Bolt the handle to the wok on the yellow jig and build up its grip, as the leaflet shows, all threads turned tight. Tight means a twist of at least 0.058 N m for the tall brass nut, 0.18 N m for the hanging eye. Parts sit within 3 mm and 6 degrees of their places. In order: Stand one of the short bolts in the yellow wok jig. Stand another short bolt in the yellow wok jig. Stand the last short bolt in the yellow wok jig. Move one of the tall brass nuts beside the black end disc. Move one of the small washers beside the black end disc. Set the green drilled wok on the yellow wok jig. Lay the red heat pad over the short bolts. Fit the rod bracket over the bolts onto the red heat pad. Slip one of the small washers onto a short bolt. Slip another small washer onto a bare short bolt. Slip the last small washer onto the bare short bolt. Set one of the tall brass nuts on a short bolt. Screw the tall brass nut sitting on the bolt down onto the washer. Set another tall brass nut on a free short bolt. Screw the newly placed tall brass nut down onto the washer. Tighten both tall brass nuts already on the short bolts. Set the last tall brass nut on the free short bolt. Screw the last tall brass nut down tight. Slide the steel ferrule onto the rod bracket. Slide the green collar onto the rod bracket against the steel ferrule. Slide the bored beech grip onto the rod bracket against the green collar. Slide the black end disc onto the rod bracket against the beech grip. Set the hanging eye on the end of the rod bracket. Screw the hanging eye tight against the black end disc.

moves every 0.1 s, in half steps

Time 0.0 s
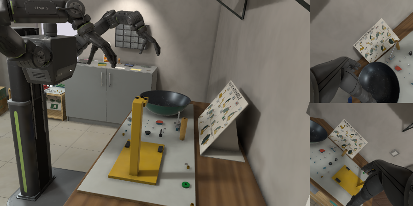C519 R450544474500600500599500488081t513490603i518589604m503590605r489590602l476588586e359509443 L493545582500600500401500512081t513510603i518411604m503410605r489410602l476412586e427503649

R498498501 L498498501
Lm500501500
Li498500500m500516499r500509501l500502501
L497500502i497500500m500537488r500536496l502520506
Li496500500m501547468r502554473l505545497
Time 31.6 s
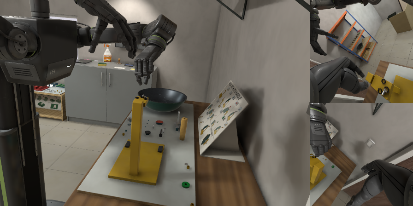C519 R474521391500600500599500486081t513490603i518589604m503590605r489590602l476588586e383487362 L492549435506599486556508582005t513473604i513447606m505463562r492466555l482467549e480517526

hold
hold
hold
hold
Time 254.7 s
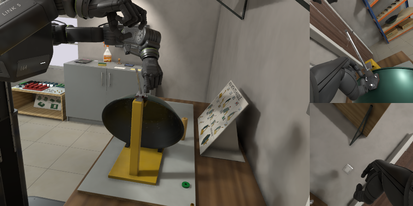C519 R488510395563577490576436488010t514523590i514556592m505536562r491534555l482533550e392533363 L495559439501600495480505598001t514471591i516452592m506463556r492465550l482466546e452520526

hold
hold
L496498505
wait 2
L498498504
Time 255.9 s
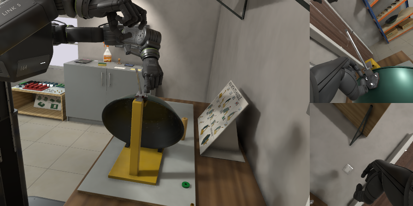C519 R488510395563577490576436488010t514523590i514556592m505536562r491534555l482533550e392533363 L496559439501600495480505598001t514471591i516452592m506463556r492465550l482466546e452520526

L502506503t501497499m500501501
L499504503
L498504504
L497504502
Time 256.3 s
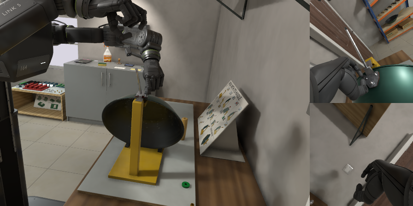C519 R488510395563577490576436488010t514523590i514556592m505536562r491534555l482533550e392533363 L497561439501600495480505598001t515472591i516453592m506464557r492465550l482466546e452521526

L497506502
hold
L498504504
hold
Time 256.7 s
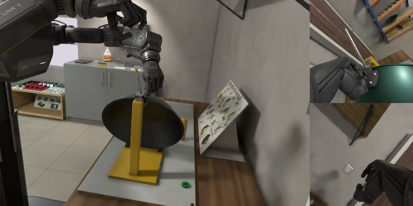C519 R488510395563577490576436488010t514523590i514556592m505536562r491534555l482533550e392533363 L496562439501600495480505598001t515472591i516453592m506464557r492465550l482466546e452521526

hold
hold
L497498502
hold
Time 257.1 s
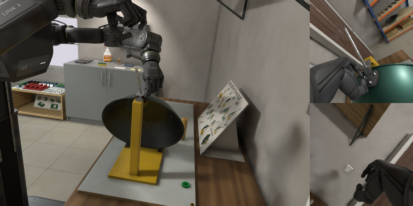C519 R488510395563577490576436488010t514523590i514556592m505536562r491534555l482533550e392533363 L496562439501600495480505598001t515472591i516453592m506464557r492465550l482466546e452521526

hold
hold
Lt500498499i500501499
Lt500501500i500501500
Li500499500
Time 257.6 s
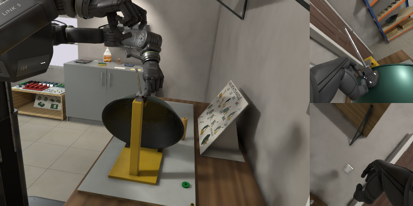C519 R488510395563577491576436488010t514523590i514556592m505536562r491534555l482533550e392533363 L496562439501600495480505598001t515472591i516453592m506464557r492465550l482466546e452521526

Lt500502500i500498500
Lt500503500i500497500
Lt500502500i499495500m500500502r500500502l500500501
Lt500501500m500500504r500502503
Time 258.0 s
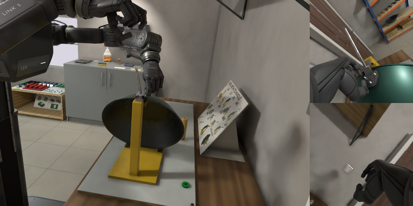C519 R488510395563577490576436488010t514523590i514556592m505536562r491534555l482533550e392533363 L496562439501600495480505598006t515474591i515449592m506464558r492465551l482466546e452521526

Lr500501504l500500501
Lt500499500r500501503l500500501
Lm499500502l500500501
Ll500501503
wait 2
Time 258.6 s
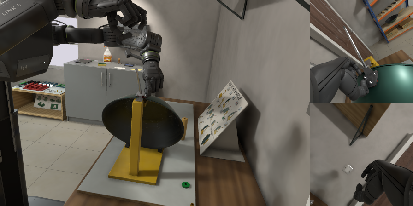C519 R488510395563577490576436488010t514523590i514556592m505536562r491534555l482533550e392533363 L496562439501600495480505598006t515474591i515447592m505464562r492466555l482467549e452521526

L498480504
L496464512500498500500
L492458542500492500500
L486470577500484500500e503472584
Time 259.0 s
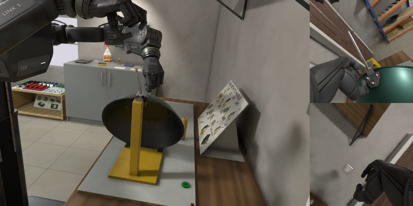C519 R488510395563577491576436488010t514523590i514556592m505536562r491534555l482533550e392533363 L496558441501600495479505598006t515474591i515447592m505464562r492466555l482467550e452519528

L483490608500480500500e500474613
L485512625500480500500
L490530629501484502500
L494542629501488502500
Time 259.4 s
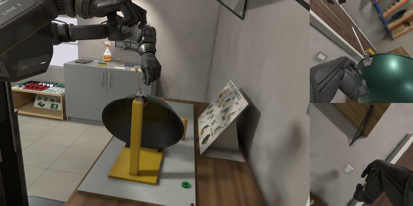C519 R488510395563577491576436488010t514523590i514556592m505536562r491534555l482533550e392533363 L495557457502600495469505595006t515474591i515447592m505464562r492466555l482467550e451516549

L498548626501490502500
L499552625501490502500e470524599
L498562619501488502500e468524589
L493576608501488502500
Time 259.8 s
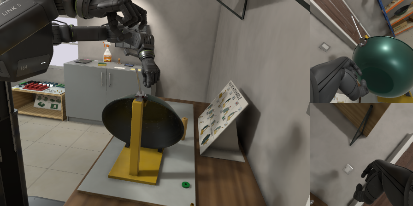C519 R488510395563577491576436488010t514523590i514556592m505536562r491534555l482533550e392533363 L495567480502600496462505592006t515474591i515447592m505464562r492466555l482467550e446520567

L484594585500486500500
L479608562500486500500
L474618544500484500500
L472624533501484502500e488544518
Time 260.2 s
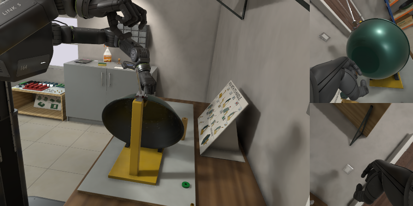C519 R488510395563577490576436488010t514523590i514556592m505536562r491534555l482533550e392533363 L492584493502600496454505589006t515474591i515447592m505464562r492466555l482467550e441527577

L470626527500484500500e489546512
L470626527500486500500e492548506
L470626527500486500500
L469624525500486500500
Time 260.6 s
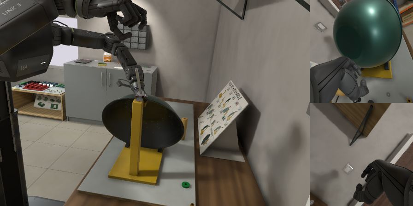C519 R488510395563577490576436488010t514523590i514556592m505536562r491534555l482533550e392533363 L488606497502600496446504584006t515474591i515447592m505464562r492466555l482467550e439535579

L474616522502486499500
L478604517502490499500
L486582512
L490562507500496500500
